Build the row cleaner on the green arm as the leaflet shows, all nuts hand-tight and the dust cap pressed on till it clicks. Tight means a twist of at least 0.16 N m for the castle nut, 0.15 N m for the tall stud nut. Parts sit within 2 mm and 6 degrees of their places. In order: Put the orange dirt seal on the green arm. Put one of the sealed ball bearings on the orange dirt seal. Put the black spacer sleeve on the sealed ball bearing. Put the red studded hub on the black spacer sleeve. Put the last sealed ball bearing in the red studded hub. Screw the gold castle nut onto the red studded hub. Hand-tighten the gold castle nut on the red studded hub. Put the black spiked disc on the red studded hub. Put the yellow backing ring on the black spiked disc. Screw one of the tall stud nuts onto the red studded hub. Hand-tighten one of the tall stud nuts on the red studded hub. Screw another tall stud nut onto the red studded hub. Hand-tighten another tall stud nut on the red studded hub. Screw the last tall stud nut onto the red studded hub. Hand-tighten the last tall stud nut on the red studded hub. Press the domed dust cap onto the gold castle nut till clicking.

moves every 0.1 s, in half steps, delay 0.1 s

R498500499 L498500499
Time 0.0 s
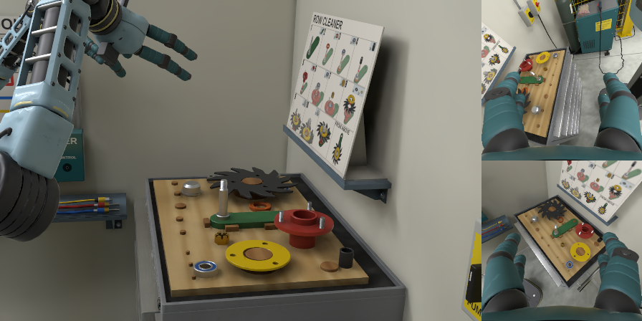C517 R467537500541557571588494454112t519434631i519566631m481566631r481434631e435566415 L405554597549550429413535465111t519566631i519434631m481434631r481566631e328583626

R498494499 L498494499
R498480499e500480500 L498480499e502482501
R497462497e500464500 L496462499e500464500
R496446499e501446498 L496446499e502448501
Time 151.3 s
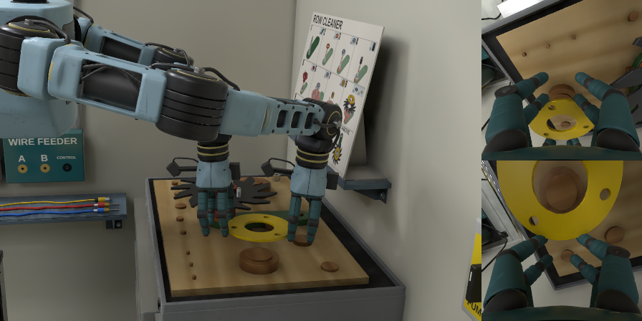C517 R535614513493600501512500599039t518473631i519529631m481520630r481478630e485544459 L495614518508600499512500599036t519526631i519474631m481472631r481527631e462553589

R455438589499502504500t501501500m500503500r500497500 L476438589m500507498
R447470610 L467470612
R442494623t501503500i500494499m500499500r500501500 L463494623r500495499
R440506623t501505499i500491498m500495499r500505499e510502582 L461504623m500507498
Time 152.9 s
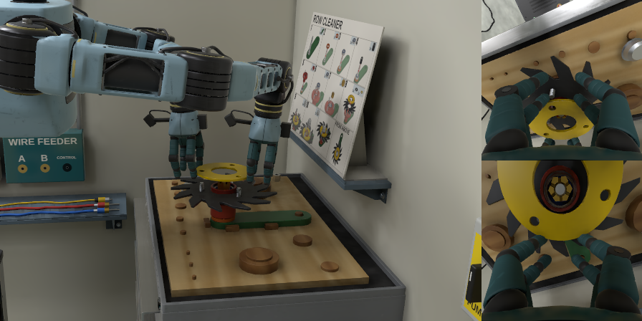C517 R516605561493600501514500599041t518473631i519530631m481523631r481476630e487542492 L476605567508600499514500599036t519526631i519474631m481473631r481527631e446548639

R487506502 L507504497500498498500m500510498r500492498
R487514502502496502500t501503500i500493499m500499500r500501500 L507510495500496498500
R487520502502494502500t501502500i500494499m500501500r500499500 L507518493
R487524502i500495499m500502501r500498501 L507522493500496498500m500510497
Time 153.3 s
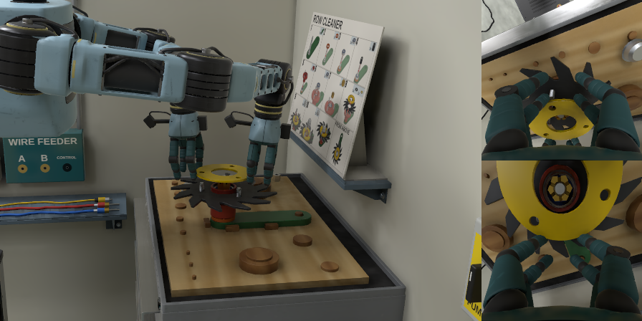C517 R516606561493600501514500599040t518473631i519529632m481520630r481479630e487543492 L476606567508600499513500599036t519526631i519474631m481473631r481527631e446549639

R487522502500496502500t501501499i500496499m500503500r500497500 L507520495r500492498
R487516502 L507514497
R487512502m500502500r500498500 L506510499
R485510501t501503500i500493499m500499500r500501500 L506508499498498498500r500491498
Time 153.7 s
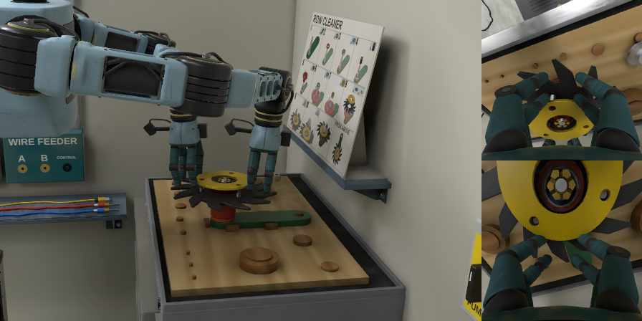C517 R517610561492600501512500599041t518473631i519529631m481523630r481476630e486545493 L476610566507600499512500599036t519526631i519474631m481474631r481527631e446550638

Rt501507499i500488498m500493499r500507499
R487502502t501509498i500485496m500489497r500511497 Lm500510498
Ri500486497m500492498r500508498
Rt501505499i500489498m500498500r500502500
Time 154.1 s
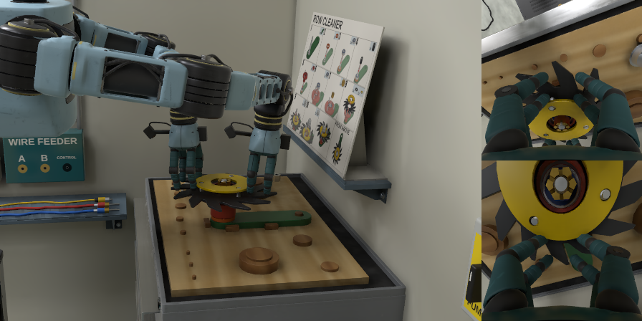C517 R517612561492600501512500599039t518474631i519529631m481518629r481481630e486545493 L476612566507600499512500599036t519526631i519474631m481473631r481527631e446551638

Rt501503499i500492498m500504501r500496501 Lm500511498
Rt501502500i500493499m500505502r500495502 Lt500503500i500497500m500508498r500494499
R490500500t501501500i500495499m500506501r500494501 L504498499m500507498
R492500500t501499500i500498499m500509501r500492501 L500498498r500495499
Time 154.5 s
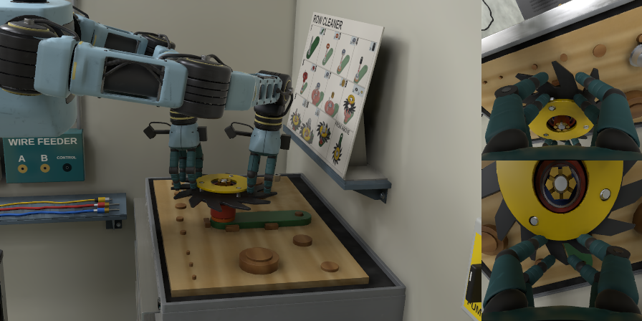C517 R517612561492600501512500599039t518473631i519529631m481517629r481482629e486545493 L476612566507600499512500599036t519526631i519474631m481473631r481527631e446551638

R496500499t501498500i500500499m500510501r500491501 L498498500m500506498
R500498498 L494498501r500496498
R505498497 L492498500
R507498497i500499500 L489498502m500504499r500497499
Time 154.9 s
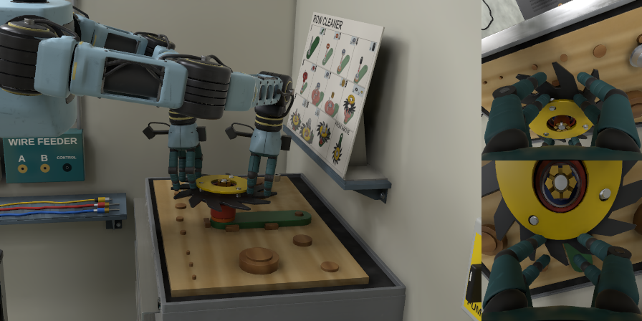C517 R517612561492600501512500599043t519471631i519530631m481527631r481473631e486546493 L476612566508600499512500599041t519529631i519471631m481474630r481526631e446551638

R509498498 L487500502m500498501r500502501
R509498498 L487500502m500494501r500505501
Lm500494501r500505501
Lm500495501
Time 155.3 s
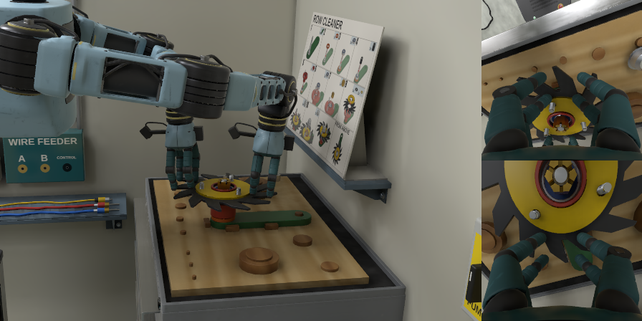C517 R519612561491600501511500599042t519471631i519529631m481528631r481472631e486546494 L474612566508600499511500599041t519529631i519471631m481476630r481525630e445551639

hold
L496498497
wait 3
R497500495 L499500496
R497500493 L497500493
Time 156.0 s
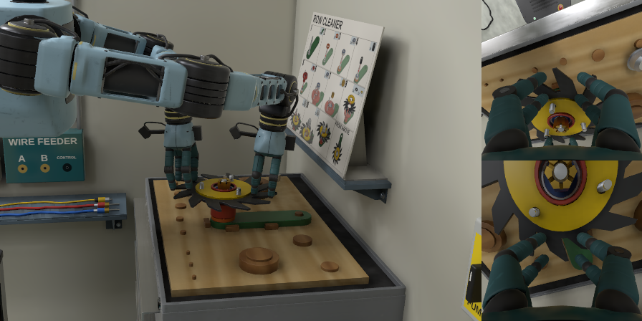C517 R519612561492600501511500599042t519471631i519529631m481528631r481471631e486546495 L473612566508600499511500599041t519529631i519471631m481471631r481528631e445551639

hold
hold
hold
L498498500
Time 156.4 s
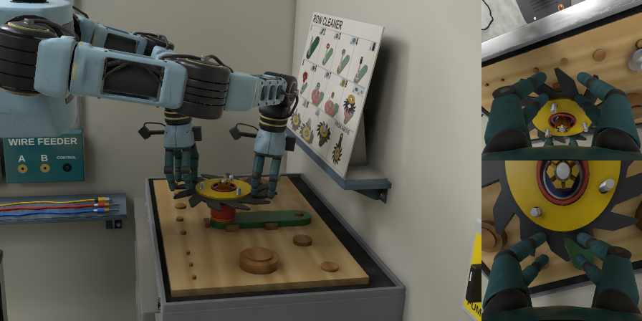C517 R519612560492600501511500599042t519471631i519529631m481528631r481471631e486546494 L473612566508600499511500599041t519529631i519471631m481471631r481528631e445552639

hold
R497488495 L500488502500498498500
R496468491500498498500 L499468506
R495454474501496494500e512472464 L503456525501492494500t500494500i500505500m500505500r500495500
R490454447499492485500 L510458559500482490500
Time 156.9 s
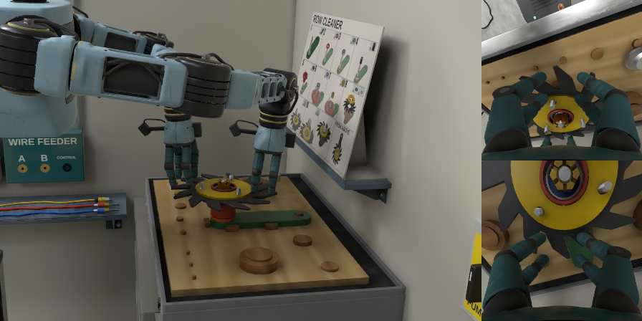C517 R519609560492600501511500599042t519471631i519529631m481528631r481471631e486545493 L474609567509600499510500599041t519529631i519471631m481471631r481528631e445551639

R485462413499486477500 L517470595501470484500t500494500i500505500m500505500
R479468383498482469500 L523484627500458478500
R475472364499478465500 L526500644503452474500t500493498i500510498m500510498r500490498
R472474356499476463500e470472339 L526518650506450473500t500498499i500503499m500503499r500498499
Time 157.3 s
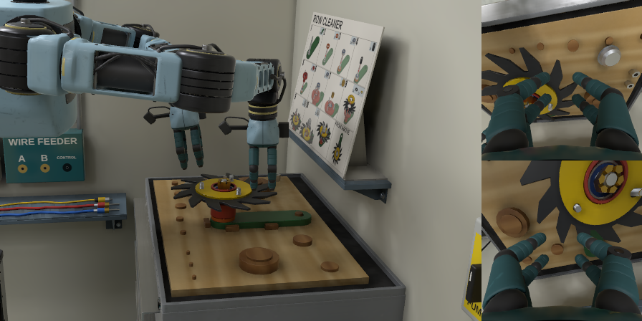C517 R517602544508600501502499600042t519471631i519529631m481528631r481471631e488539475 L478604584520598501491501600030t519522631i519476631m481476631r481524631e434547650

R471478353499476463500e451476341 L527532648508450473500t500501500i500501500m500501500r500500501
R472480356501478464500e434478344 L525542646510450473500m500497501r500503501
R474482366503480466500 L526548644513450474500i500498501
R478484387504482472500 L524550642515452475500
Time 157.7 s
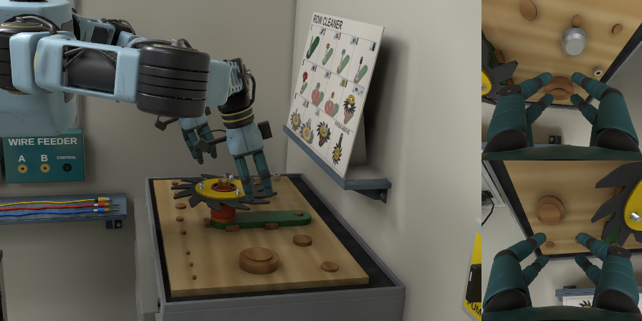C517 R513598519531595505488499599042t519471631i519529631m481528631r481471631e481535446 L483609611533593513461501592026t519522631i519479631m481479631r481522631e415544659

R484488419502488480500 L523546629515456478500e468498508
R490494457 L516540610512462482500
R495498485499498496500 L513528578509472487500
L507516544
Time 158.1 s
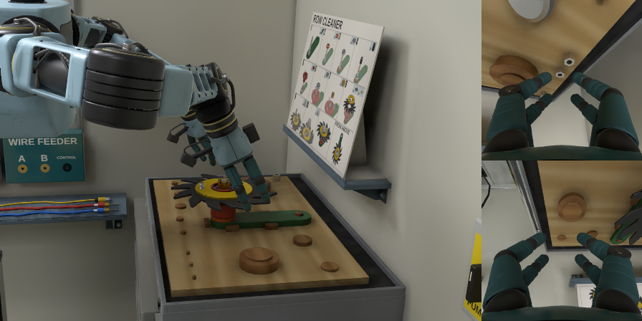C517 R511596506541591509481499598042t519471631i519529631m481528631r481471631e468534429 L487617633539587529439500579027t519522631i519478631m481478631r481522631e408545661

L503508517505494497500
L498502502502498498500
hold
hold
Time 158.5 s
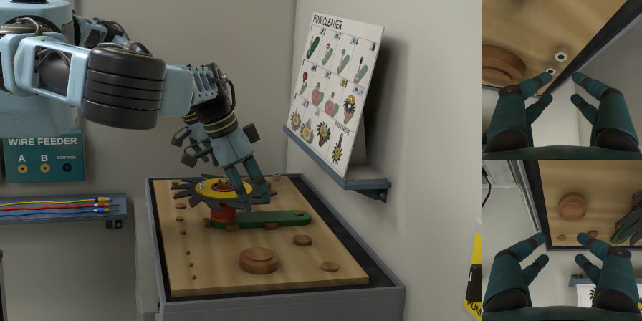C517 R511596506541591509480500598042t519471631i519529631m481528631r481471631e468534429 L488619637539586533435500576027t519522631i519478631m481478631r481522631e407545661

L500514498
L502532498500502500500
L502544498
L500546498
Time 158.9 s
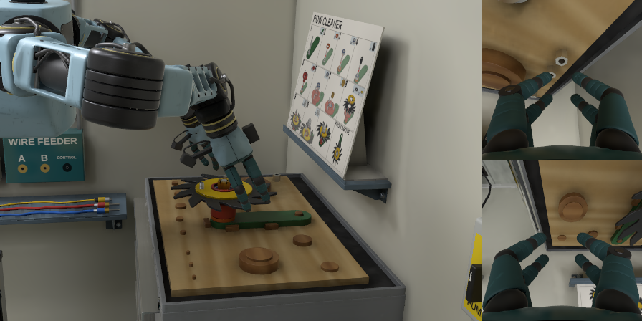C517 R511596506541591509480500598042t519471631i519529631m481528631r481471631e468534429 L488622637539586533436500577027t519522631i519478631m481478631r481522631e408546660

L498540498
L496534497t500494500i500506500m500506500r500495500
L496520497t500497500i500502500m500502500r500498500
Lt500495499i500509498m500509498r500492498
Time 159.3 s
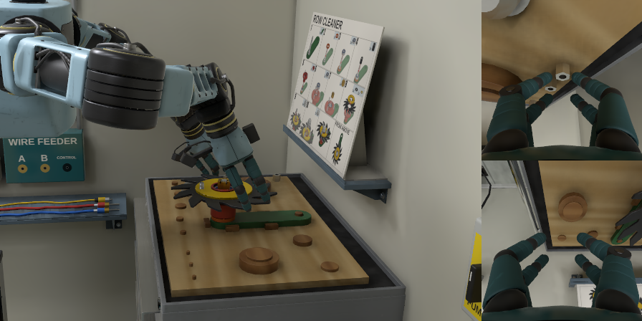C517 R511596506541591509480500598042t519471631i519529631m481528631r481471631e468534429 L488629637539586533436500577023t519520631i519480631m481480631r481520631e410549659

Lt500495500i500505500m500505500r500496500
L498500500r500496500
Lt500501500i500498501m500503501r500497501
Lm500504500r500497501
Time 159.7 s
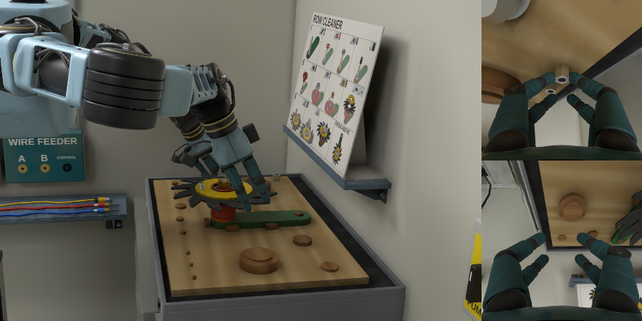C517 R511596506541591509480500598042t519471631i519529631m481528631r481471631e468534429 L488630637539586533436500577016t519516631i519484631m481486631r481516631e411549659

Lr500496501
Lt500497499i500505498m500503499r500498499
Lt500491498i500513496m500509496r500491496
Lt500496500i500505500m500501500r500498500
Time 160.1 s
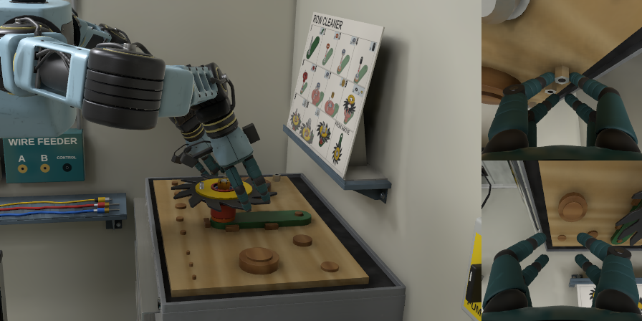C517 R511596506541591509480500598042t519471631i519529631m481528631r481471631e468534429 L488630637539586533436500577017t519517631i519484631m481489631r481512631e411549659

Lt500499500i500504499m500503499r500496499
Lt500494497i500512495m500507497r500492497
Lt500489495i500519491m500515493r500484492
Li500519491m500514493
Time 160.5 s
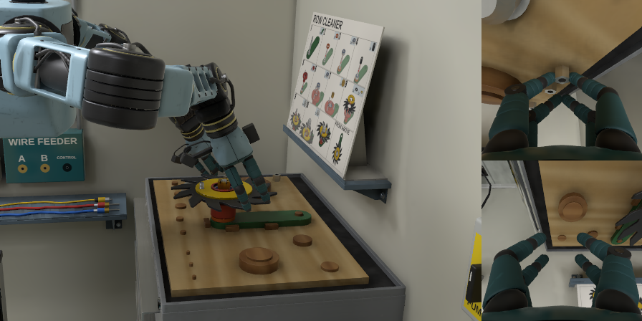C517 R511596506541591509480500598042t519471631i519529631m481528631r481471631e468534429 L488630637539586533436500577015t519516631i519485631m481493629r481507629e411549659

Lt500488496m500514493r500486493
hold
hold
R514498480 L498480498
R532498464 L499464496
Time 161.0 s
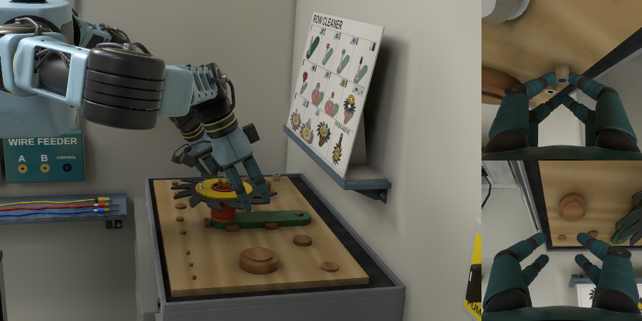C517 R511596506541591509480500598042t519471631i519529631m481528631r481471631e468534429 L488630637539586533436500577013t519515630i519486631m481495629r481506629e411549659

R543498452 L501452484500498500500
R541498451 L504450468500496500500
R528498465 L512444441500492500500
L517440418500488500500
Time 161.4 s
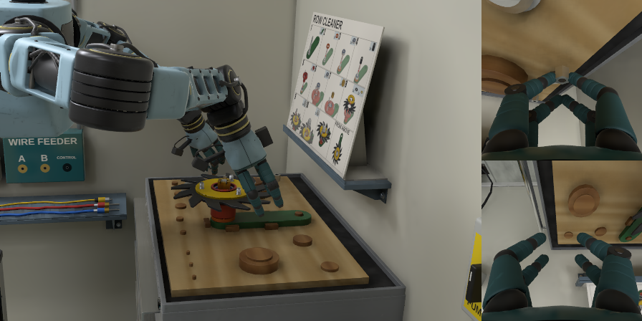C517 R517596500541591509480500598042t519471631i519529631m481528631r481471631e464535425 L488623634539586533435500576013t519515630i519486631m481495629r481506629e410548660

L524434395500484500500e590508467
R498500500 L525432379500482500500
L527428369500482500500
L528428365500480500500
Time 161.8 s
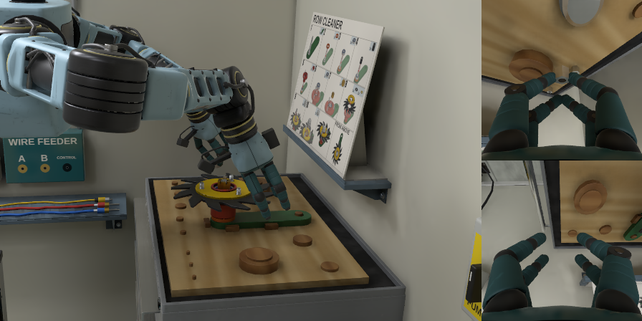C517 R519596497541591509480500598042t519471631i519529631m481528631r481471631e463534425 L492613620537586535430500571013t519515630i519486631m481495629r481506629e424549655

L528432363500480500500
L528440361500480500500e616492393
L527454357500480500500e612462380
L528470355500482500500e605434366
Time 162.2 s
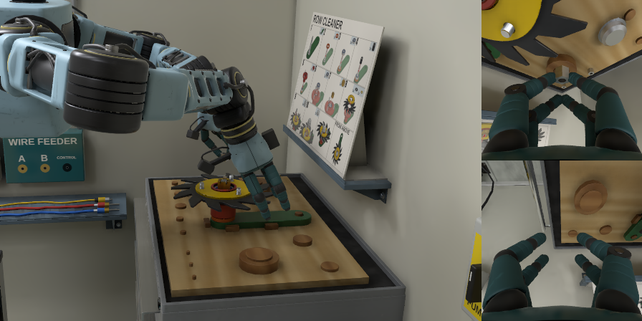C517 R519596497541591509480500598042t519471631i519529631m481528631r481471631e463534425 L498600594531586540421500561013t519515630i519486631m481495629r481506629e445551639

L527488357500482500500e586428360
L528502365500482500500e564442358
L523508386498486498500e539472377
L515512415498490498500e521494406
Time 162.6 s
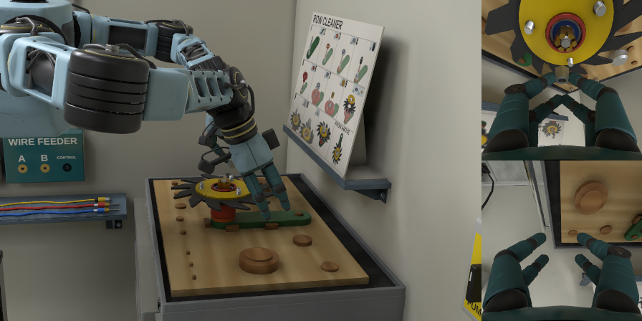C517 R519596497541591509480500598042t519471631i519529631m481528631r481471631e463534425 L503597568525586545414499551013t519515630i519486631m481495629r481506629e461540615

L508508453
L502506482496498499500
hold
hold
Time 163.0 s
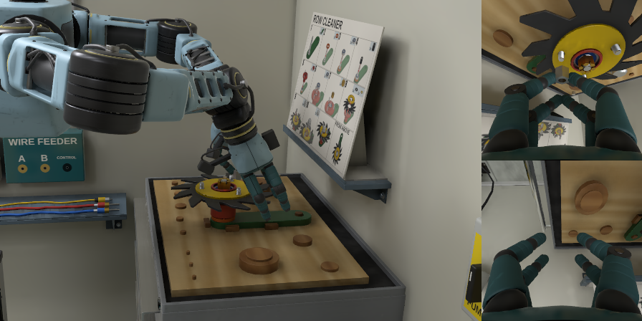C517 R519596497541591509480500598042t519471631i519529631m481528631r481471631e463534425 L506598557524586546412500547013t519515630i519486631m481495629r481506629e464539602

hold
hold
hold
hold
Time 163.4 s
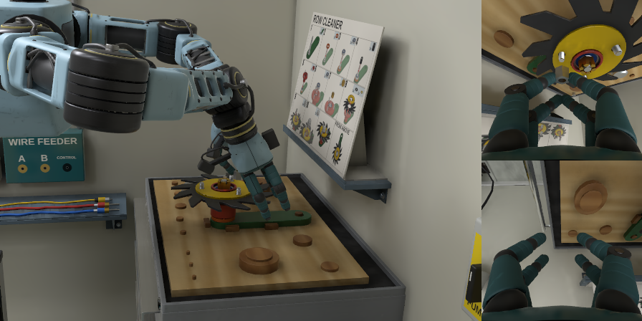C517 R519596497541591509480500598042t519471631i519529631m481528631r481471631e463534425 L506599557524586545412500547013t519515630i519486631m481495629r481506629e464539602

R497498505 L497498505
hold
hold
hold
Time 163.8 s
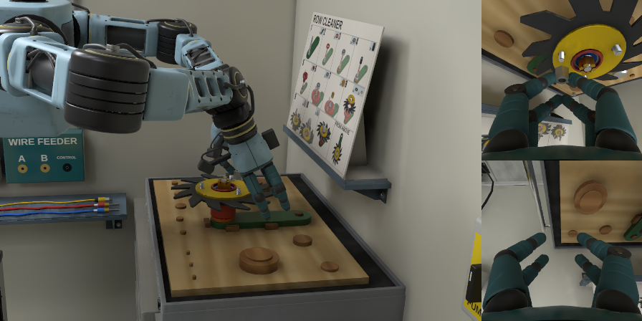C517 R519596497541591509480500598042t519471631i519529631m481528631r481471631e463534425 L506599557524586545412500547013t519515630i519486631m481495629r481506629e464539603

hold
L498512502
L500526502
L500530502
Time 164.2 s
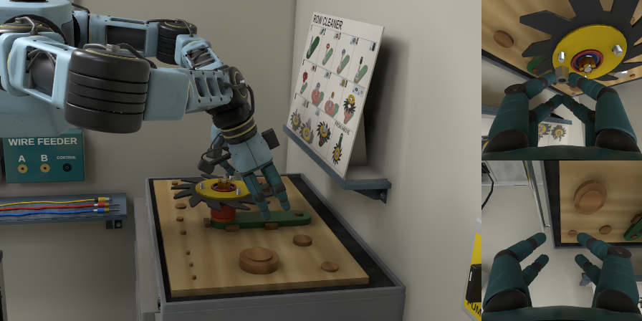C517 R519596497541591509480500598042t519471631i519529631m481528631r481471631e463534425 L506600557524586545412500547013t519515630i519486631m481495629r481506629e464539603

L500526502
L497520504
L497518504
L498514502
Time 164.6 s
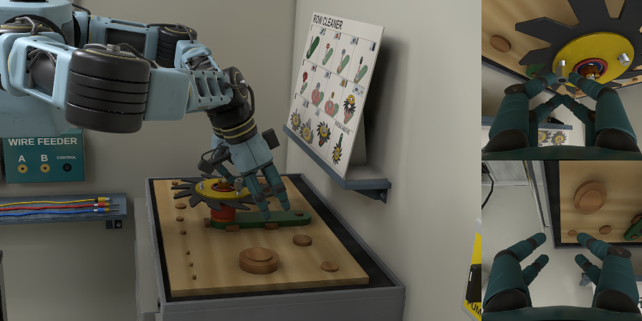C517 R519596497541591509480500598042t519471631i519529631m481528631r481471631e463534425 L506604557524586545412500547013t519515630i519486631m481495629r481506629e464542602

L498514502
hold
hold
hold
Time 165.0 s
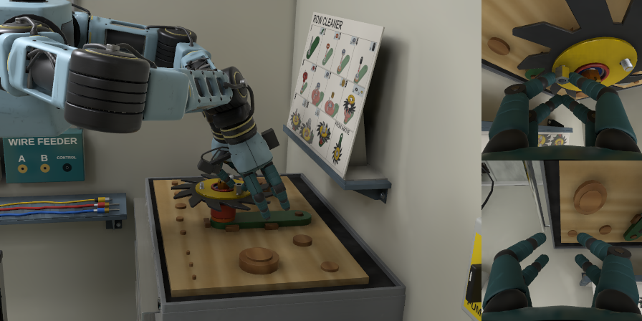C517 R519596497541591509480500598042t519471631i519529631m481528631r481471631e463534425 L506607557524586545412500547013t519515630i519486631m481495629r481506629e464543602

L500502500500536500500
L502502498500572500500
L502502498500598500500e490472567
L502500498500606500500
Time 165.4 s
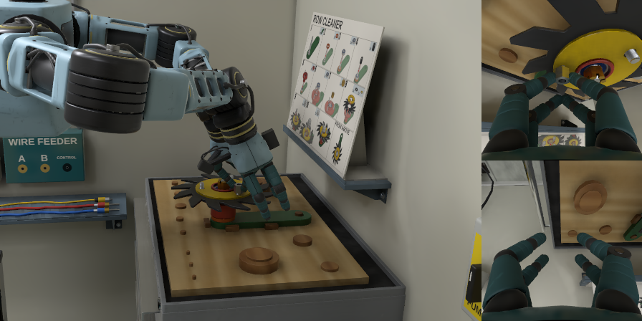C517 R519596497541591509480499598042t519471631i519529631m481528631r481471631e463534425 L507607556534586537427500568013t519515630i519486630m481495629r481506629e463542605

L501502496500608500500
L501502496502608500500
L499502494500608500500e470474578
L499502496500604500500
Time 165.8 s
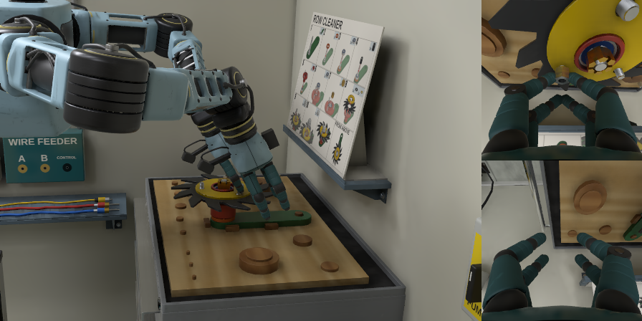C517 R519596497541591509480499598042t519471631i519529631m481528631r481471631e463534425 L508607555549586513475500597013t519515630i519486631m481495629r481506629e460537618

L499500496500590500500
L498500498500570498500
L498500500498542498500
hold
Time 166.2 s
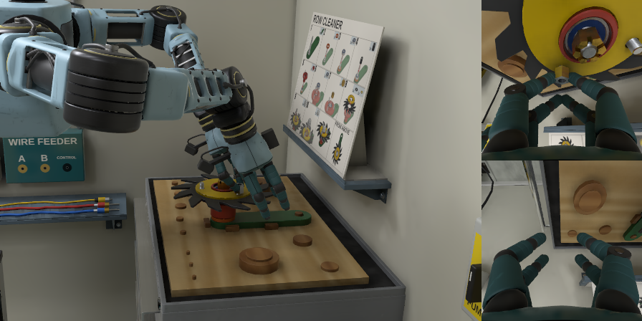C517 R519596498541591509480500598042t519471631i519529631m481528631r481471631e463534425 L508607553548586483534499594013t519515630i519485631m481495629r481506629e455534629

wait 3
L500502500500500500500t500494498i500510497m500507497r500493497
Lt500499500i500499500m500501500r500501500
Lt500502500i500498500m500498500r500502500
Lt500504500i500496500m500496500r500504500
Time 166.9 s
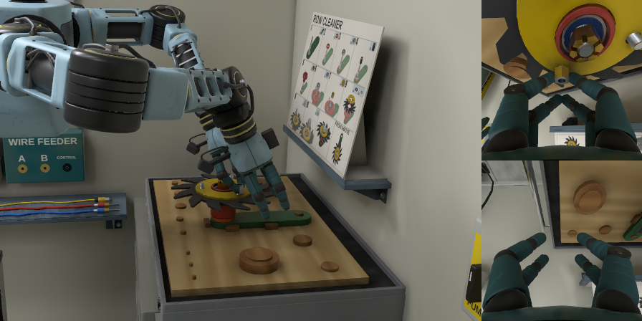C517 R519596498541591509480500598042t519471631i519529631m481528631r481471631e463534425 L508607553547586481538500593015t519516631i519484631m481494629r481507629e454533630

R498500500 Lt500504500m500496500
L498498502
Lt500500501m500492501r500507501
Lm500492501r500508501
